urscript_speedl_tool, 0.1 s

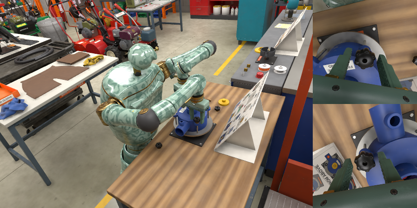R 111 713 860, 0 100 0, -74 0 67, 48. L 71 716 1038, 0 100 0, 86 0 51, 48. Base. Camera 1717, -8 57 82, 99 13 0

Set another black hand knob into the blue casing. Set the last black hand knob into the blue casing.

speedl(in_tool([0.016, -0.001, -0.087, 0.05, -0.02, -0.29]), a=5) # right
rq_move(143) # right
speedl(in_tool([-0.003, -0.003, -0.096, 0.01, -0.04, -0.44]), a=5) # left
rq_move(143) # left
set_base([0.000, 0.000, 0.00])
